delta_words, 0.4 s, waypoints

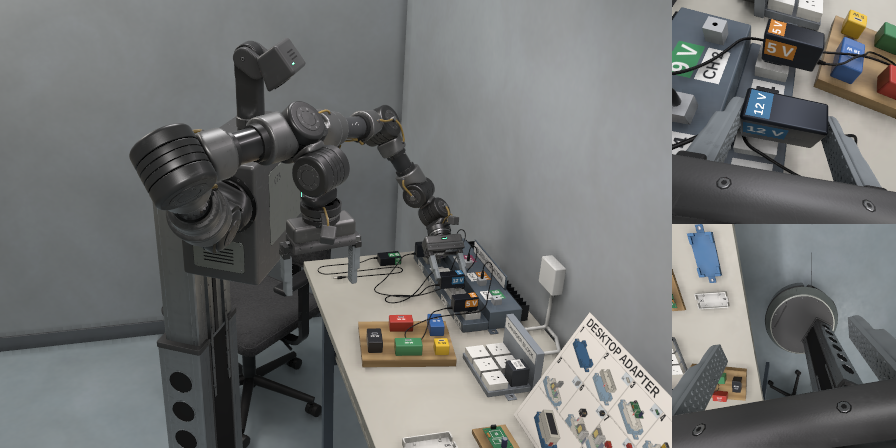R -19 678 1179, 0 100 0, -93 0 -37, 110. L 341 1084 1932, 17 56 -81, -98 -1 -21, 69. Base. Camera 1179, 1 43 90, 100 -1 0

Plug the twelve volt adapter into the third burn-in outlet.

R right 1 L right 1 down 17 near 1 tipaway 1 tipleft 1 close 10
